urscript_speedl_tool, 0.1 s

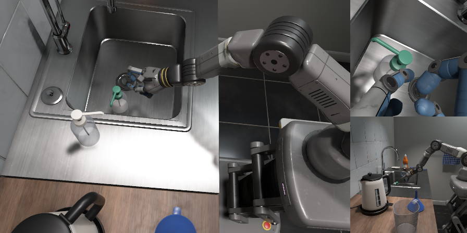R -72 735 449, -81 58 13, 28 17 94, 6, tips 0 0 123, 19 0 91, 0 19 91, -19 0 91. Camera 1681, 9 90 42, 100 -10 0

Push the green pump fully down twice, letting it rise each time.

speedl(in_tool([0.030, -0.012, 0.138, 0.00, 0.00, 0.00]), a=5)
rq_move(243)
set_thumb([0.000, 0.000, 0.000])
set_index([0.000, 0.000, 0.000])
set_middle([0.000, 0.000, 0.000])
set_ring([0.000, 0.000, 0.000])
